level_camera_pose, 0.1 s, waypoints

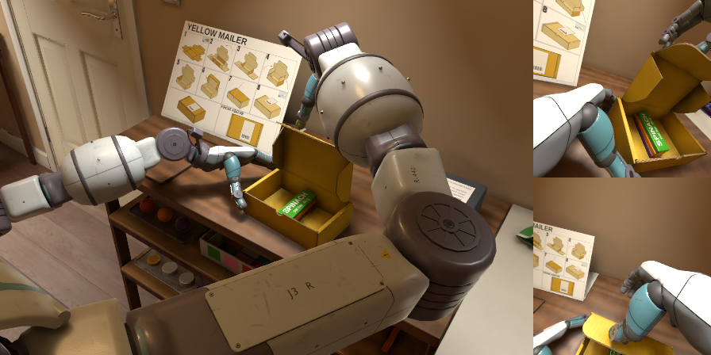R 111 548 986, -29 94 18, 63 4 78, 74, tips 21 11 154, 30 105 155, 5 106 155. L 4 751 968, 64 54 -55, -63 -5 -77, 119, tips 21 26 144, 30 -136 148, 6 -138 148. Base. Camera 1624, 0 59 81, 100 -1 0
R528637497471594518563504578074t500500500i500500500m500500500 L501688492564554445437495423119t500500500i500500500m500500500 B500500500

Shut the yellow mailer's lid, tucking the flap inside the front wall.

R528637496473594520563502578074 Lt500492503i500508504m500507504
